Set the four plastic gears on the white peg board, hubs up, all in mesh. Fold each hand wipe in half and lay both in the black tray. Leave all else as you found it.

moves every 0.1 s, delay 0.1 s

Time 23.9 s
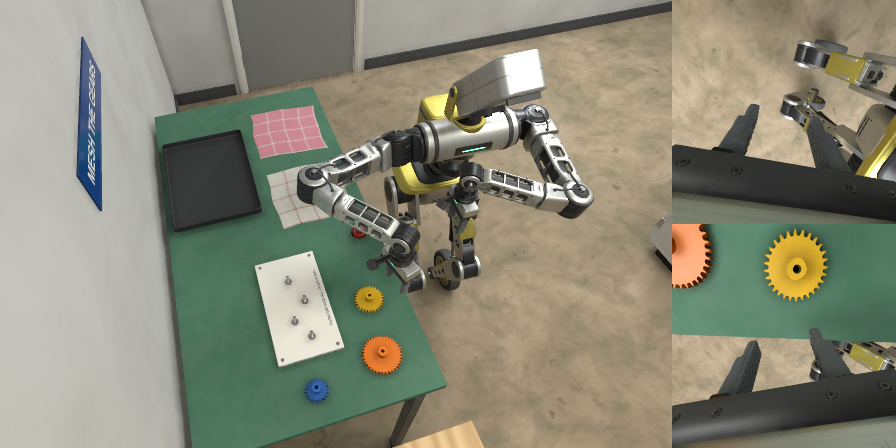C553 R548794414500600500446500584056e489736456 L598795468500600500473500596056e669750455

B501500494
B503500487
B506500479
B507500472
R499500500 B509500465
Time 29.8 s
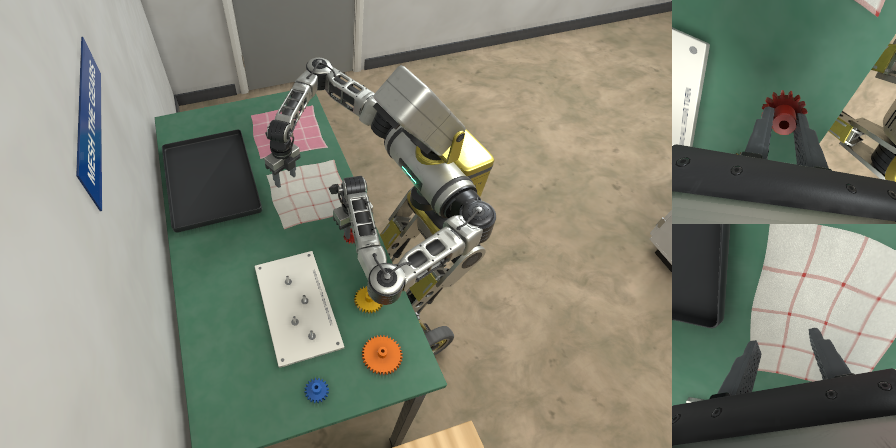C553 R461794513500600500570500571056e490736580 L516796456500600500588500547024e536751387

L480501451
L480501451
L480500451
L480500451
L480500451
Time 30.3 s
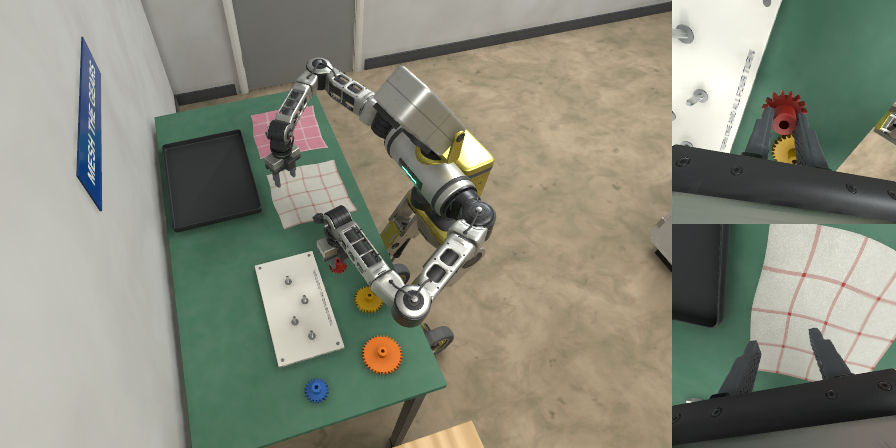C553 R461794513500600500570500571056e490736580 L505796429500600500588500547024e550751373

L480501451
L480500452e510495493
L481500454e507494495
L483500458
L487501468
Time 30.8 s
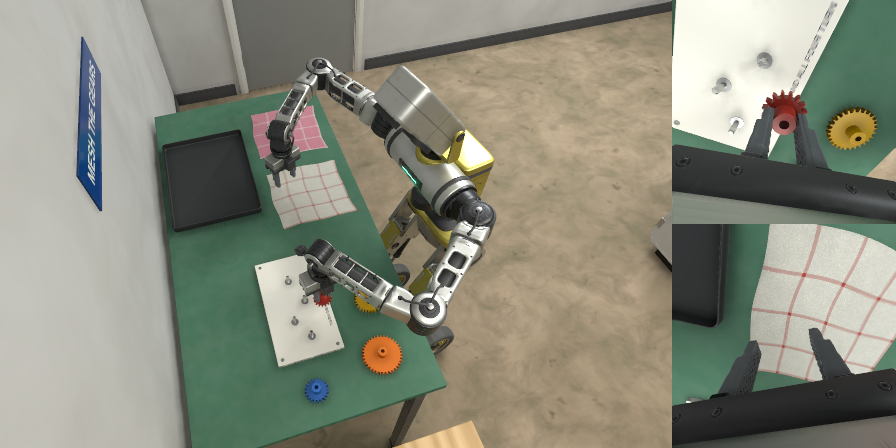C553 R461794513500600500570500571056e490736580 L494796402500600500588500547024e557749368

L491500478
L495500489
hold
hold
hold
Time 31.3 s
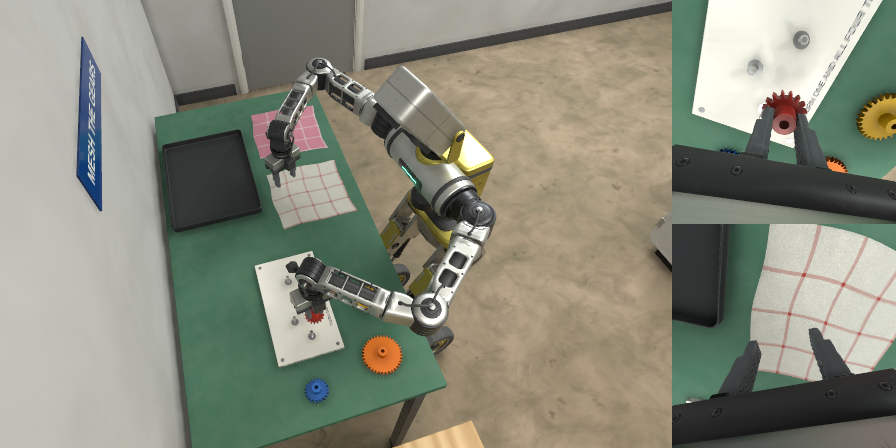C553 R461794513500600500570500571056e490736580 L490797391500600500588500547024e557749368

L498500490
L496501481
L495503478
L496505482
L498508489
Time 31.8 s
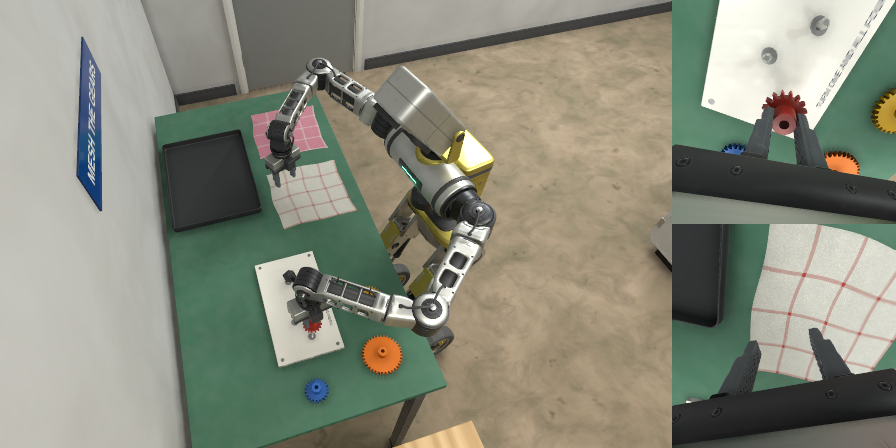C553 R461794513500600500570500571056e490736580 L488798384500600500588500547024e558749368

L499510495
L500512498
L500512500
L500513500
L500515500
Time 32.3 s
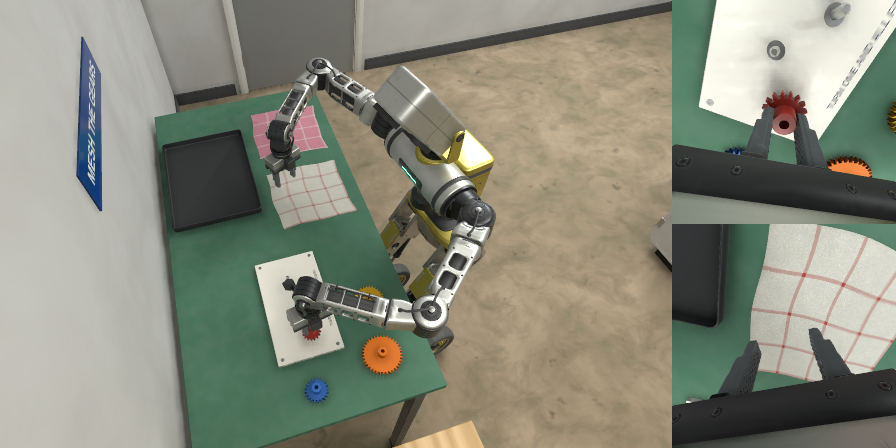C553 R461794513500600500570500571056e490736580 L487804382500600500588500547024e558751368

L500514500
L500512500
L500507500
hold
hold
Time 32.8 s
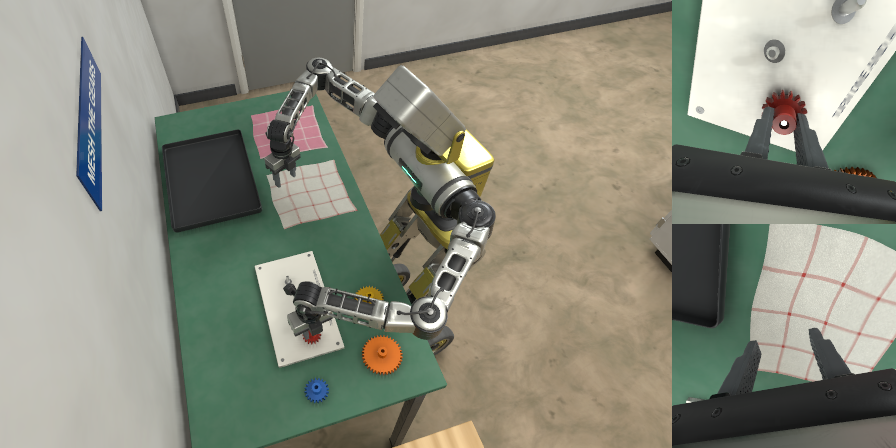C553 R461794513500600500570500571056e490736580 L487809382500600500588500547024e558754368

L500500500500500500518
L500497500
L500488500
L501478501501500500532e501487498
L508471506
L517471512
L529482521
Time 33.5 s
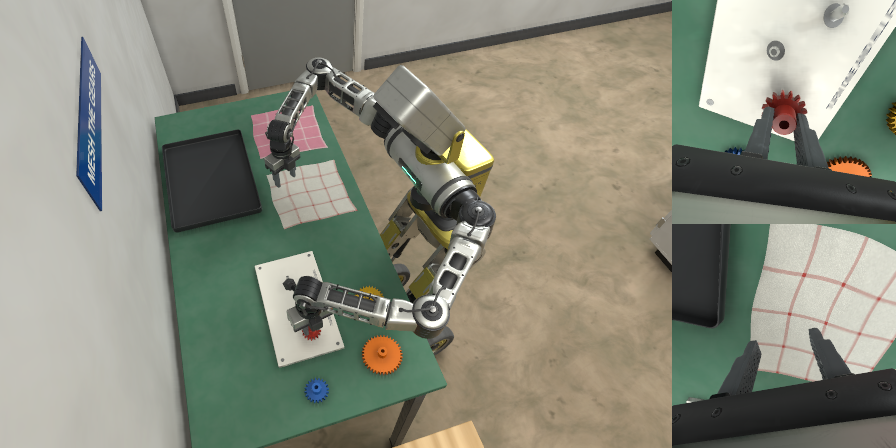C553 R461794513500600500570500571056e490736580 L488801383500600500588500547036e559750367

L536496526
L540503529
L541504530500501499500
L541504530
L540504529e516500495
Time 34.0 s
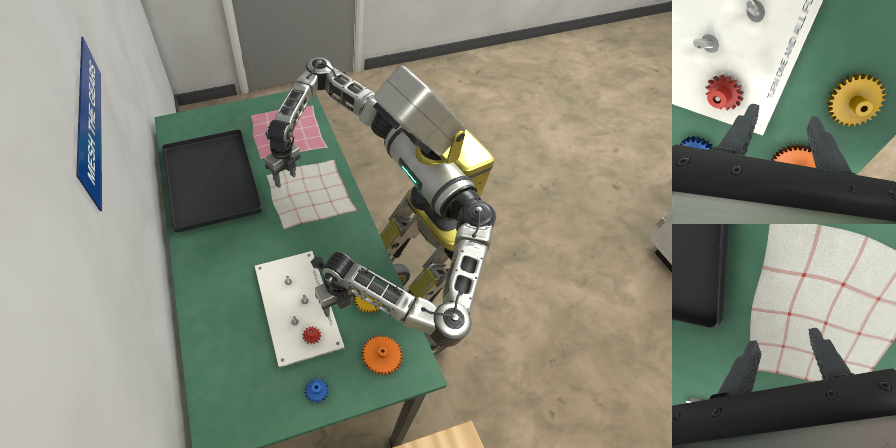C553 R461794513500600500570500571056e490736580 L508797397499600500589501546056e570750362

L538504527e515498495
L534504525
L526503520
L518502513
L509501507
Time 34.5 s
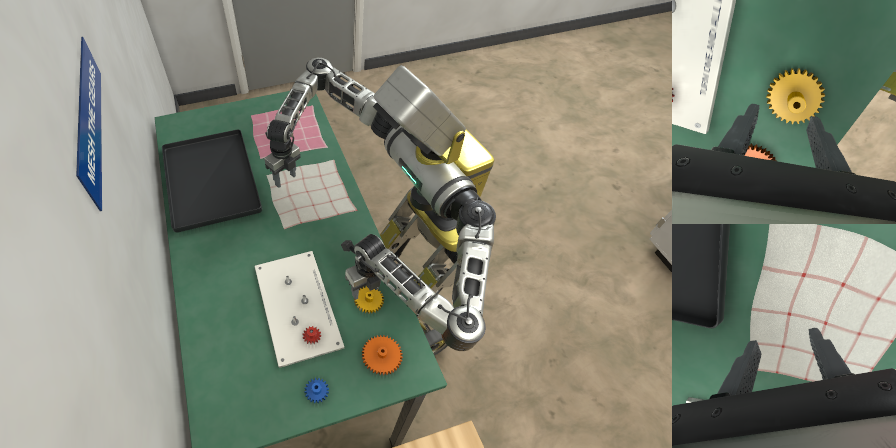C553 R461794513500600500570500571056e490736580 L527799410500600500589500546056e577750359

hold
hold
hold
L501509500
L501518500
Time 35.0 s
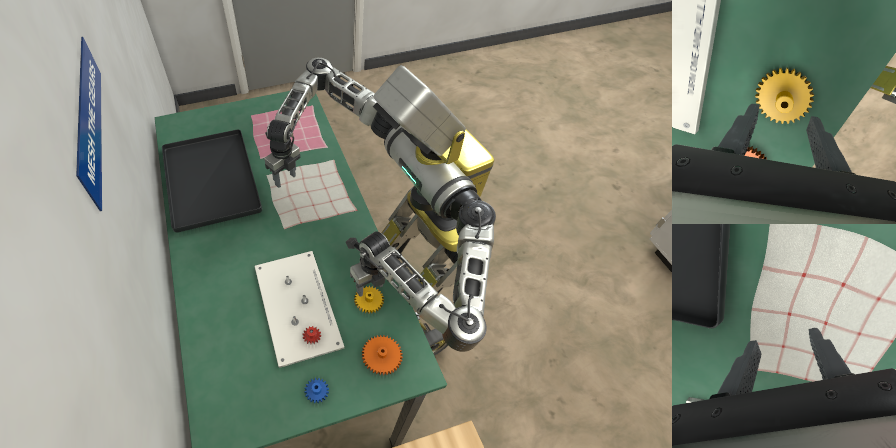C553 R461794513500600500570500571056e490736580 L529799412500600500589500546056e578751359

L501523500
L500523500
L501520499
L500515500500500501460
L500509500500500501460
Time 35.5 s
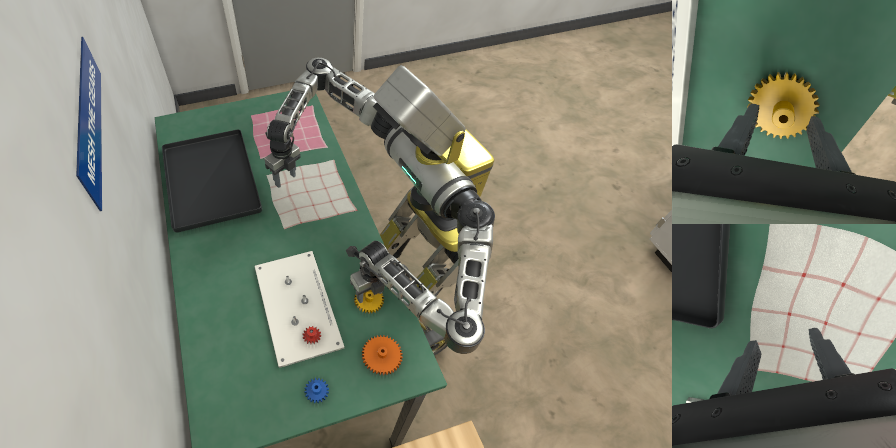C553 R461794513500600500570500571056e490736580 L529810412500600500589500546056e579756360

L500503500500500500460
L500501500500500500475
hold
hold
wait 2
L499490500
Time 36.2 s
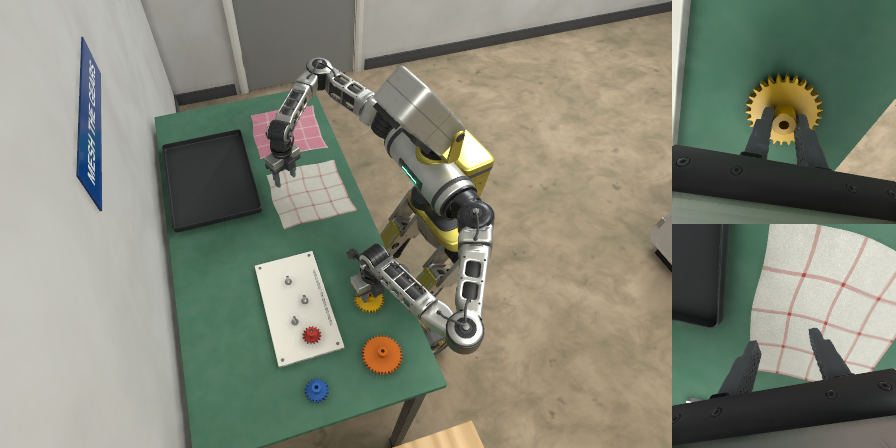C553 R461794513500600500570500571056e490736580 L529812412500600500589500546025e579757360

L498478499
L493467498
L486463497
L472472494
L460485491
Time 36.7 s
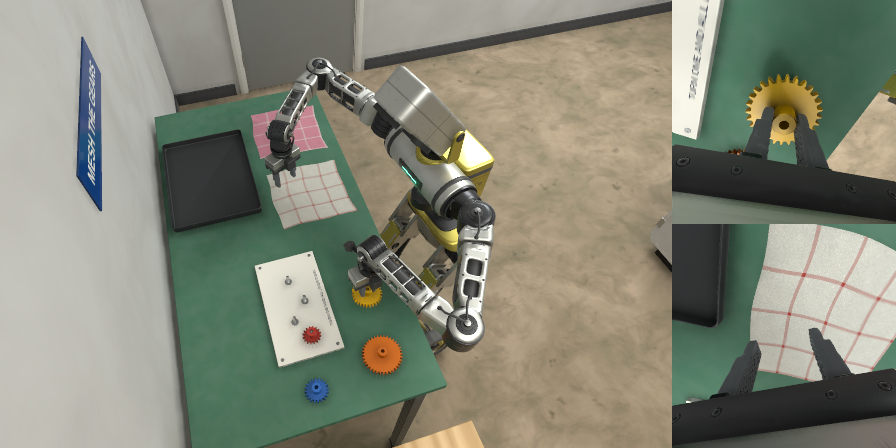C553 R461794513500600500570500571056e490736580 L526800411500600500589500546025e577752360

L454495490e470495511
L452499490e472495511
L454501490
L459501491
L469501493
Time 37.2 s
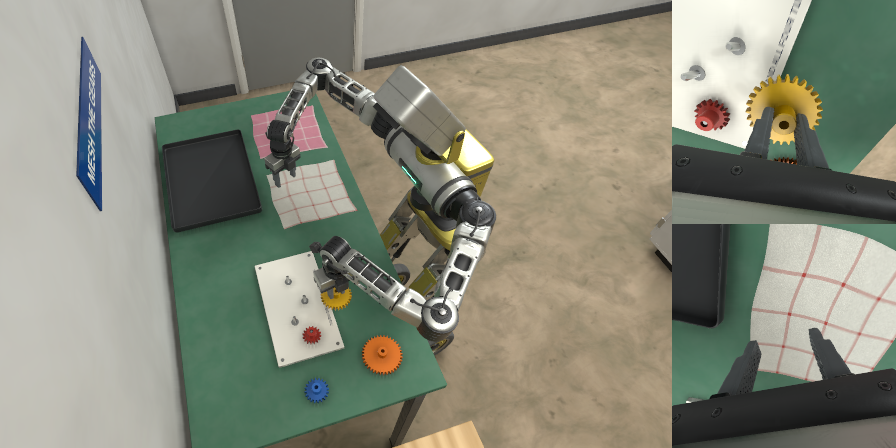C553 R461794513500600500570500571056e490736580 L502796406500600501589499546025e561749366

L479501495
L490501497
hold
L500500500
hold
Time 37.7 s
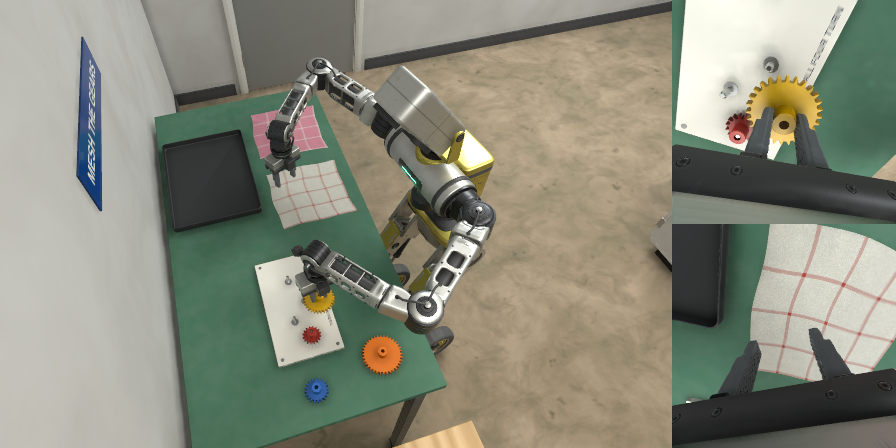C553 R461794513500600500570500571056e490736580 L492796404500600500589500546025e555749369

L499500499
L491500494
L481500488
L472501483
L468501480
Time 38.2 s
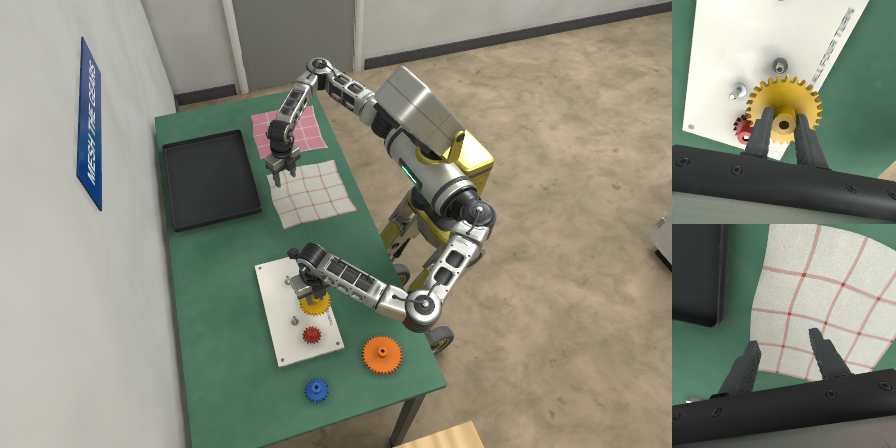C553 R461794513500600500570500571056e490736580 L488797401500600500589500546025e553749371

L472502483
L479503487
L488506492
L494509496
L498511499
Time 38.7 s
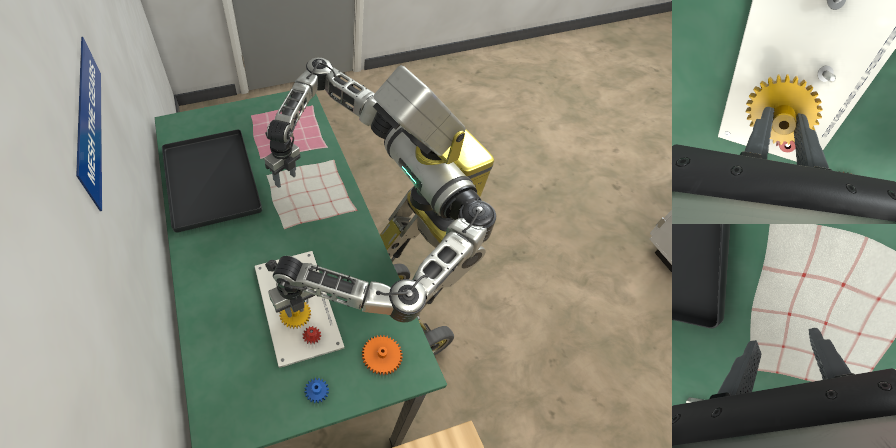C553 R461794513500600500570500571056e490736580 L475799393500600500589500546025e546749377

L500512500
L500514501
L500515500e501503500
L500514500
L500512500
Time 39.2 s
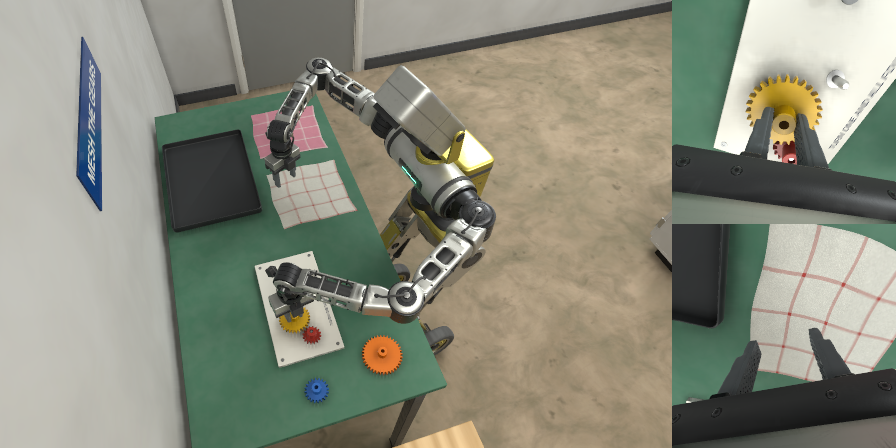C553 R461794513500600500570500571056e490736580 L475806393500600500589500546025e545752377

L501508501
hold
hold
L500500500500500499517
L500497500
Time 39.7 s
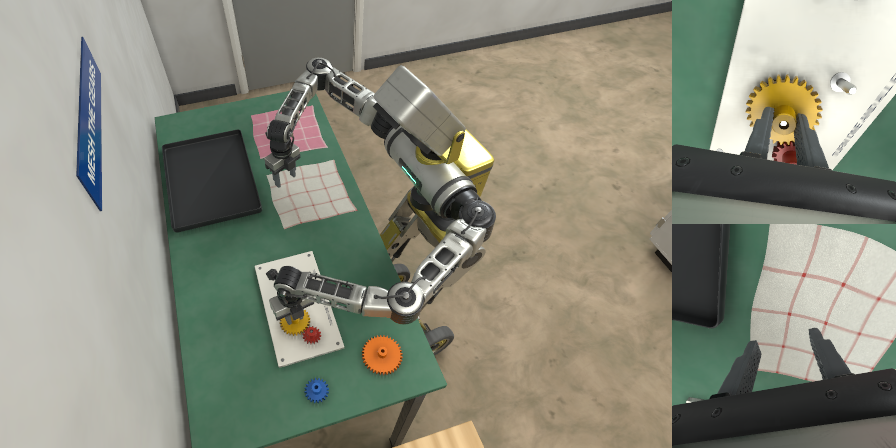C553 R461794513500600500570500571056e490736580 L475809393500600500589500546025e545753377

L500488500
L501478499500500501514
L504471491
L507470480
L511482467
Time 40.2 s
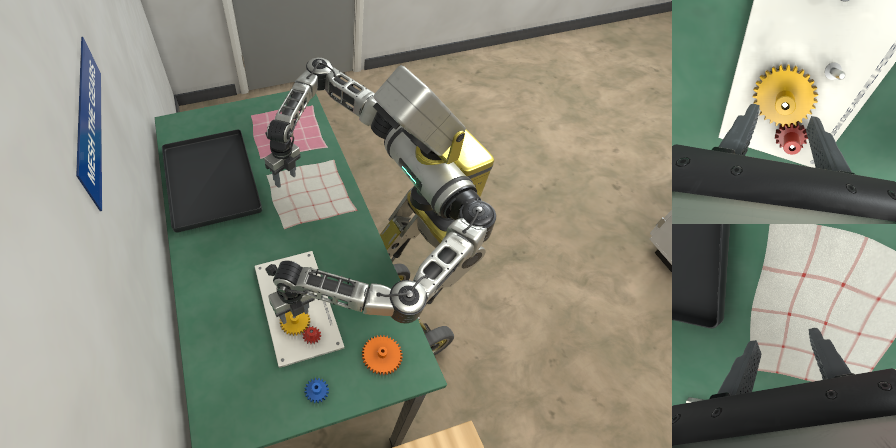C553 R461794513500600500570500571056e490736580 L476799390500600500589500546056e546750376

L514496458
L516504453
L517504452e518498487
L517503453
L516503454
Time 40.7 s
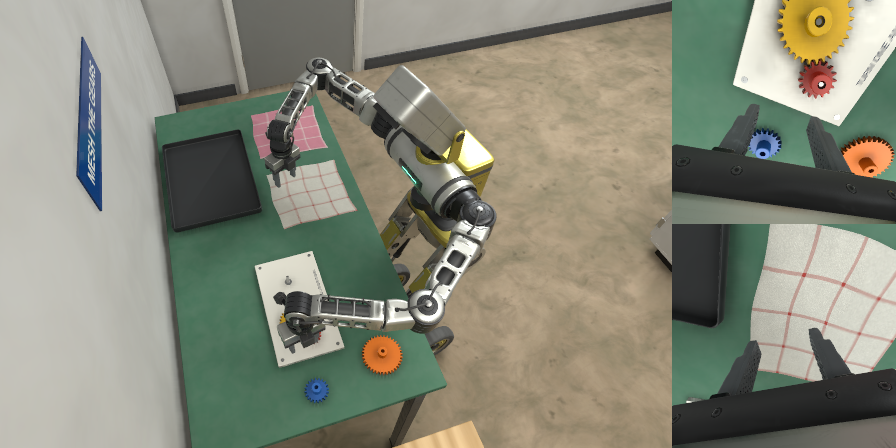C553 R461794513500600500570500571056e490736580 L484797366500600500589500546056e555748369

L515504456
L513503460
L510502469
L507502480
L504501490
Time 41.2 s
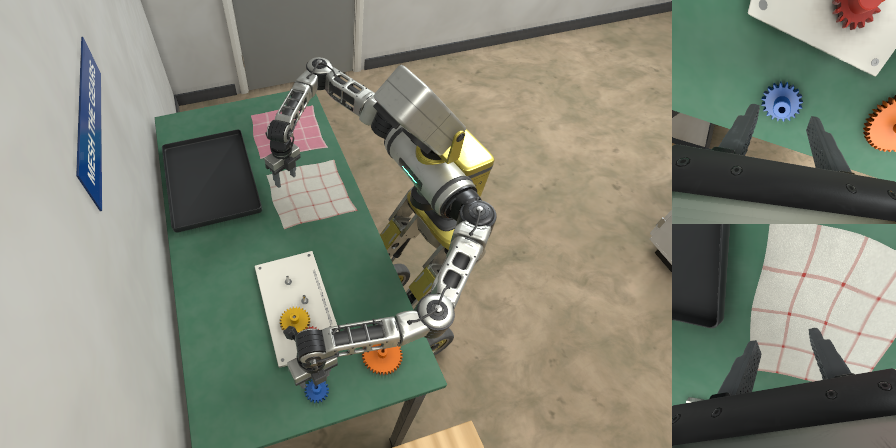C553 R461794513500600500570500571056e490736580 L491799346500600500589500546056e560748366

L501500497
hold
hold
hold
L500509501
L501518501
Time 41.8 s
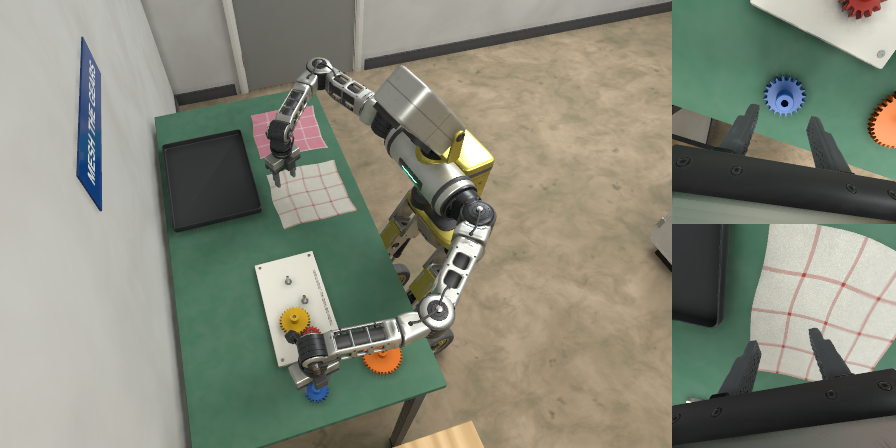C553 R461794513500600500570500571056e490736580 L492799344500600500589500546056e561748366

L501524500
L500523500
L500521501
L500516500500500500460
L500509500500500500460e499500500
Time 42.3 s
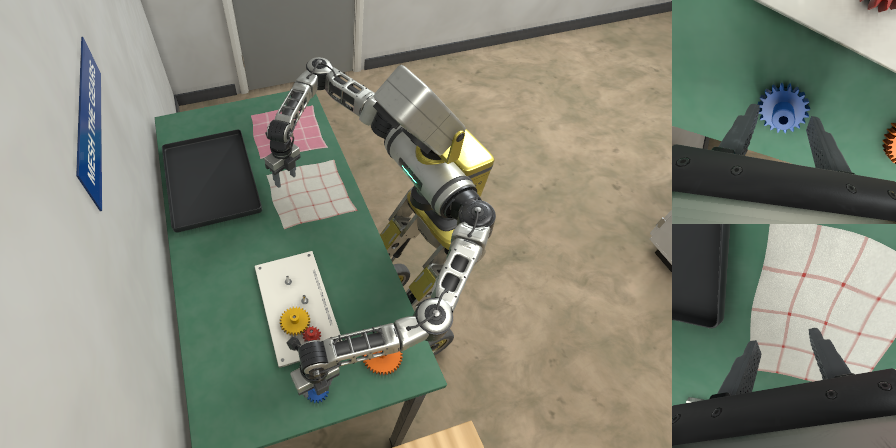C553 R461794513500600500570500571056e490736580 L492811344500600500589500546055e561753366

L500503500500500500460
hold
hold
L500489501
L499476503
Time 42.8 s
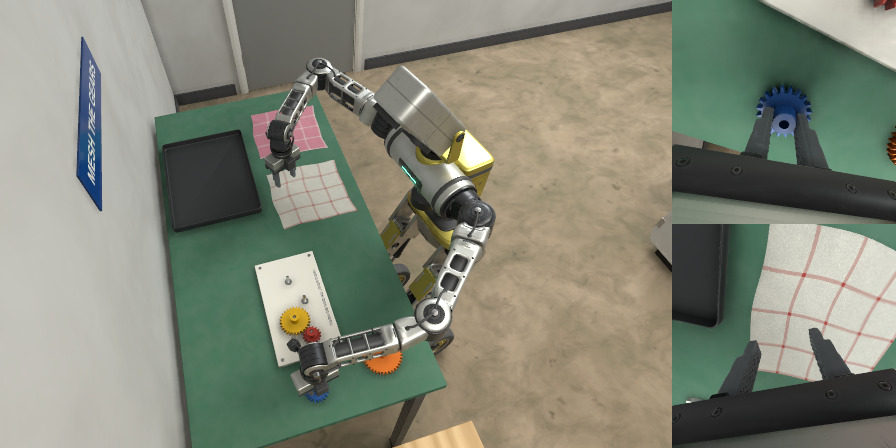C553 R461794513500600500570500571056e490736580 L492812345500600500589500546025e561753366

L496463510
L493460520500499500500
L488472534500495500500
L484489546500492500500
L483499551500491499500e487498508
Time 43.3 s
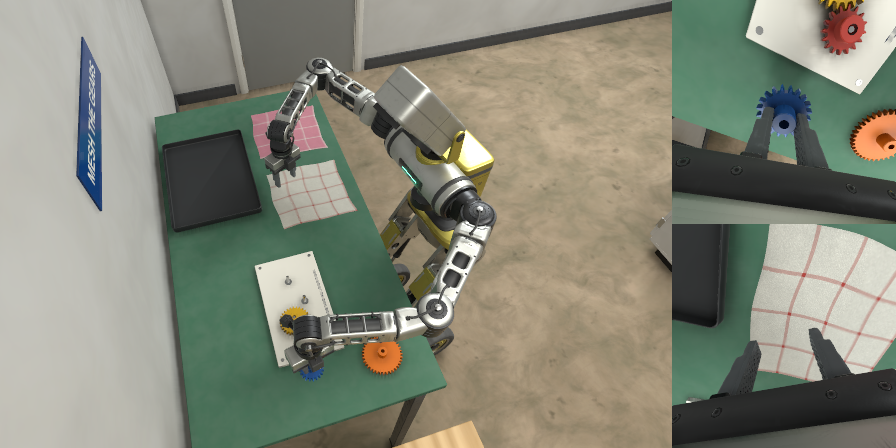C553 R462794513500600500570500571056e490736580 L488796356500600500586501550025e560747366

L483500551501491500500
L482500552501491500500
L482501552501491500500
L483501550500492500500
L485501545500493500500
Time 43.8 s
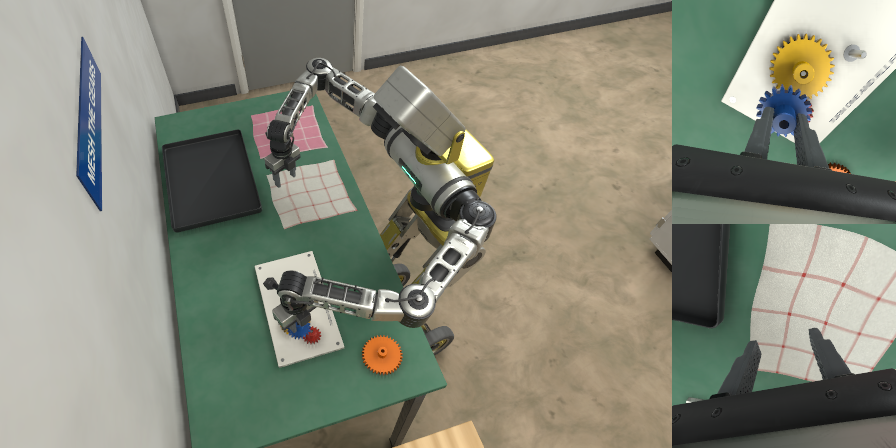C553 R461794513500600500570500571056e490736580 L478796385500600500577500564025e550747373

L488500535500494500500
L492500523500496500500
L496500511
hold
hold
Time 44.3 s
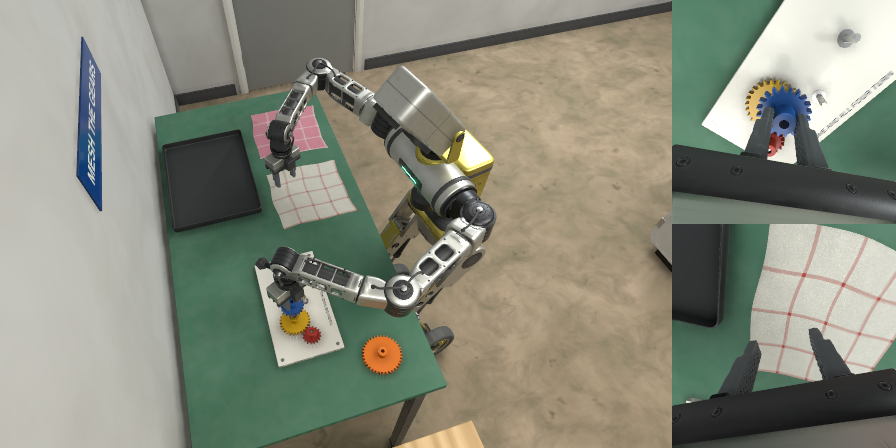C553 R461794513500600500570500571056e490736580 L473796398500600500571500570025e543748379

hold
hold
L506500510500503500500
L513501520500506500500e505500495
L516502524500507500500e505500495
L515503523501507500500e504501496
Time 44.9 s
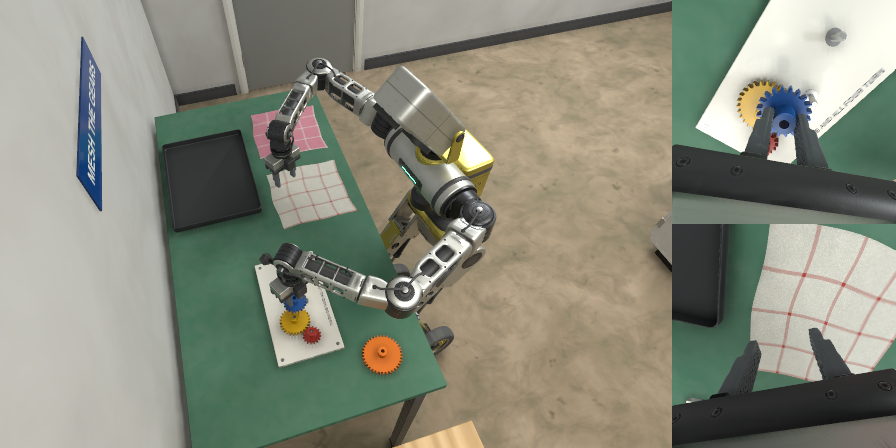C553 R461794513500600500570500571056e490736580 L476797403500600500575500567025e544748378

L510506516501505500500
L505509509
L502511504
L501513501
L500515500
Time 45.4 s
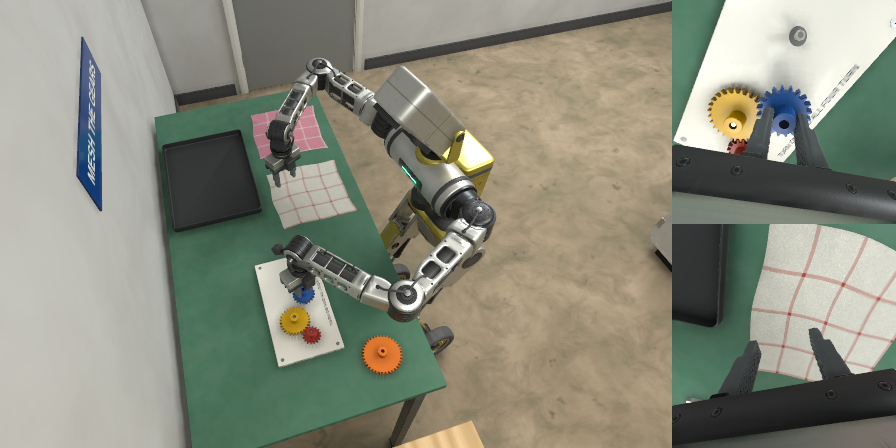C553 R461794513500600500570500571056e490736580 L481800410500600500579500561025e545750377

L500515500
L500515500
L500513500
L499508500
hold
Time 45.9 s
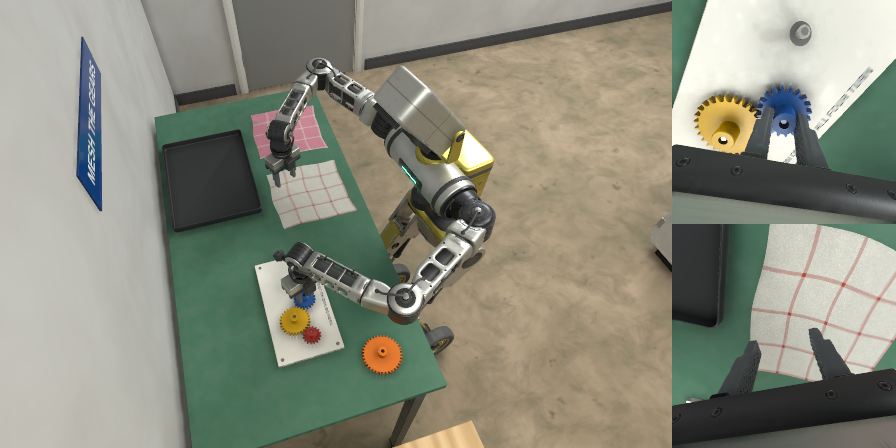C553 R461794513500600500570500571056e490736580 L481808410500600500579500561025e546754377

hold
L500501500
L500501500500500500517
L500500500
L500497500
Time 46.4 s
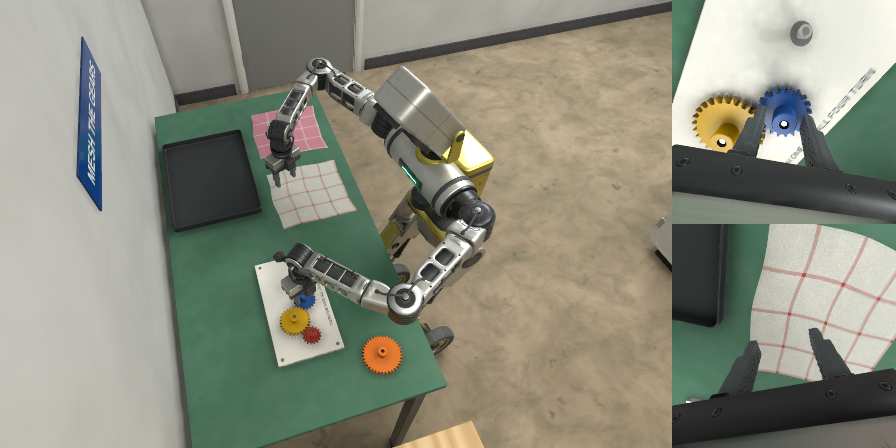C553 R461794513500600500570500571056e490736580 L481809410500600500579500561042e546755377

L500486500
L502476499500501500514
L510471492
L521472484500502500500
L532484476500503500500
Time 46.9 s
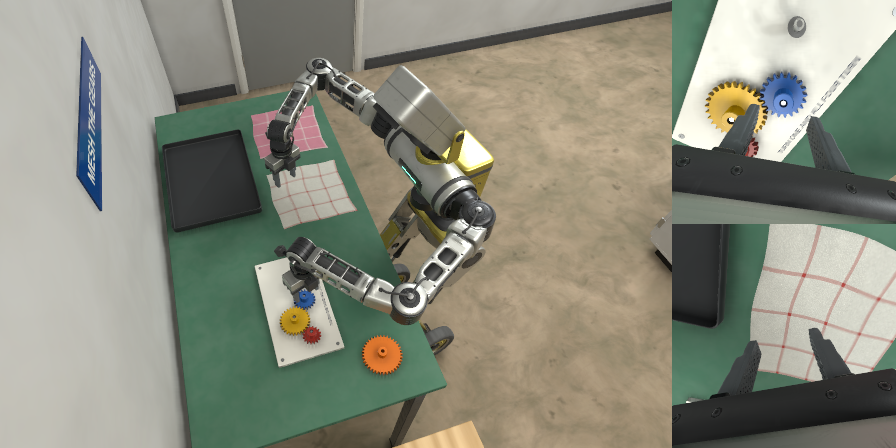C553 R461794513500600500570500571056e490736580 L484799408500600500580500560056e547751376

L540497470500504500500e540497473
L543503468500504499500e545497474
L543503468500504499500
L543503468500504499500
L543503468500504500500
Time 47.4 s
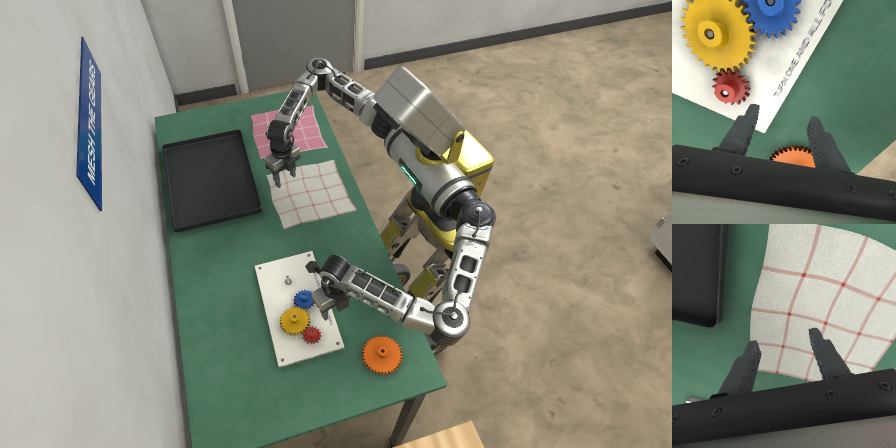C553 R461794513500600500570500571056e490736580 L506797391500600500584500554056e569749362

L543503468500504500500
L543503469500504499500
L541503470500504499500
L538502472500503499500
L529502478500502499500
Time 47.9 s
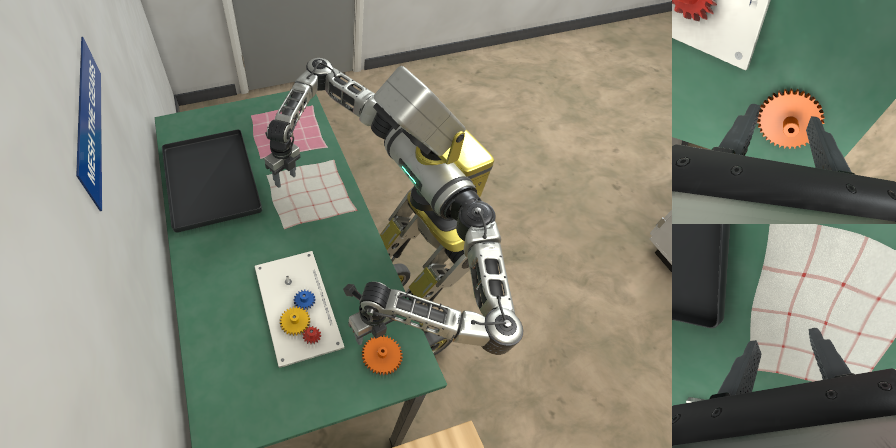C553 R461794513500600500570500571056e490736580 L529798374500600500588500548056e597749357

L519501486500502500500
L509501493
hold
hold
hold
